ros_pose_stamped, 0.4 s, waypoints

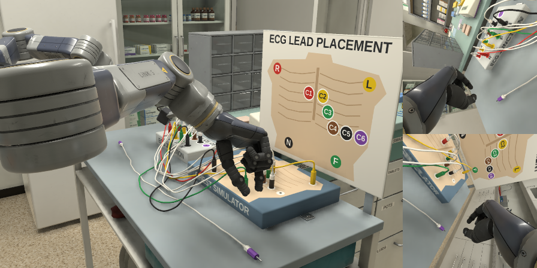R 482 -375 131, 1 -50 -87, 100 3 0, 5, tips 15 33 124, 15 61 126, 6 44 74, -10 40 66, -21 40 60. L 484 279 139, 6 49 -87, -99 10 -1, 5, tips 15 -32 124, 16 -61 125, 7 -43 74, -9 -40 66, -21 -39 60. Base. Camera 108 -844 422, 48 82 -31, 86 -51 -1
right_pose: {position: {x: 0.4819, y: -0.3755, z: 0.1314}, orientation: {x: 0.674, y: 0.693, z: -0.180, w: 0.183}}
right_gripper: {position: 0.0048}
right_thumb: {thumb_x: 0.0152, thumb_y: 0.0327, thumb_z: 0.1243}
right_index: {index_x: 0.0154, index_y: 0.0611, index_z: 0.1256}
right_middle: {middle_x: 0.0065, middle_y: 0.0439, middle_z: 0.0739}
right_ring: {ring_x: -0.0099, ring_y: 0.0405, ring_z: 0.0663}
right_little: {little_x: -0.0215, little_y: 0.0395, little_z: 0.0596}
left_pose: {position: {x: 0.4837, y: 0.2793, z: 0.1392}, orientation: {x: -0.648, y: 0.717, z: 0.167, w: 0.194}}
left_gripper: {position: 0.0050}
left_thumb: {thumb_x: 0.0151, thumb_y: -0.0325, thumb_z: 0.1240}
left_index: {index_x: 0.0156, index_y: -0.0614, index_z: 0.1253}
left_middle: {middle_x: 0.0066, middle_y: -0.0435, middle_z: 0.0740}
left_ring: {ring_x: -0.0095, ring_y: -0.0401, ring_z: 0.0663}
left_little: {little_x: -0.0213, little_y: -0.0388, little_z: 0.0597}
base: {forward: 0.0000, left: 0.0000, turn_left: 0.000}

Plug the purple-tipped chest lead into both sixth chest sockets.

right_pose: {position: {x: 0.4740, y: -0.3771, z: 0.0426}, orientation: {x: 0.645, y: 0.613, z: -0.312, w: 0.334}}
right_gripper: {position: 0.0056}
right_thumb: {thumb_x: 0.0152, thumb_y: 0.0325, thumb_z: 0.1243}
right_index: {index_x: 0.0153, index_y: 0.0612, index_z: 0.1256}
right_middle: {middle_x: 0.0064, middle_y: 0.0432, middle_z: 0.0737}
right_ring: {ring_x: -0.0099, ring_y: 0.0405, ring_z: 0.0664}
right_little: {little_x: -0.0213, little_y: 0.0395, little_z: 0.0596}
left_pose: {position: {x: 0.4657, y: 0.2932, z: 0.0415}, orientation: {x: -0.616, y: 0.641, z: 0.295, w: 0.349}}
left_gripper: {position: 0.0048}
left_thumb: {thumb_x: 0.0153, thumb_y: -0.0327, thumb_z: 0.1239}
left_index: {index_x: 0.0155, index_y: -0.0614, index_z: 0.1252}
left_middle: {middle_x: 0.0065, middle_y: -0.0436, middle_z: 0.0741}
left_ring: {ring_x: -0.0095, ring_y: -0.0402, ring_z: 0.0664}
left_little: {little_x: -0.0212, little_y: -0.0388, little_z: 0.0597}
base: {forward: 0.0001, left: 0.0000, turn_left: 0.000}
